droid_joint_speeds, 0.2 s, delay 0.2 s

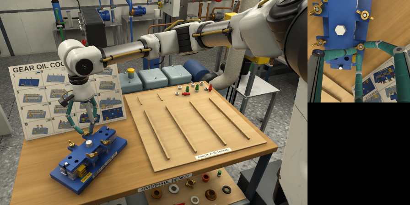R joints 51 57 -61 101 69 -89 87, 550 -368 945, 1 0 -100, 68 -74 0, 18, tips 0 -13 198, 26 5 200, -6 4 197. Torso joints 499. Base. Camera 244 213 1483, 9 -82 -56, -99 -12 1

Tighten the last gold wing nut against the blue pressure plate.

[-0.02, -0.01, 0.02, 0.01, -0.02, -0.02, 0.28, 0.95, 0.000, 0.004, 0.000, -0.014, -0.008, -0.002, 0.008, -0.004, -0.002, 0.000, 0.000, 0.000, 0.00]
